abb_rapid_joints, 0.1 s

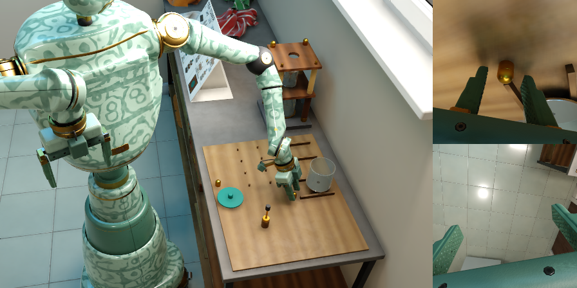R joints 132 35 -106 93 -99 119 -165, 430 -180 577, 1 0 -100, 0 100 0, 110. L joints 44 64 -91 75 52 -37 88, 401 522 37, 33 21 -92, -54 84 0, 42. Torso joints 488. Base. Camera 1130 -309 1314, -59 40 -70, 53 85 3
T_ROB_R: MoveAbsJ [131.9,35.3,-106.1,93.3,-98.5,118.9,-165.2], vmax, fine, tool0;
T_ROB_R: g_MoveTo 110.0;
T_ROB_L: MoveAbsJ [44.0,63.5,-91.2,75.2,51.7,-36.6,87.9], vmax, fine, tool0;
T_ROB_L: g_MoveTo 41.9;
Set_torso [488.0];
Set_base [0.0,0.0,0.0];

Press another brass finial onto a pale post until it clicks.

T_ROB_L: MoveAbsJ [43.0,61.9,-91.1,72.7,50.9,-35.2,87.7], vmax, fine, tool0;
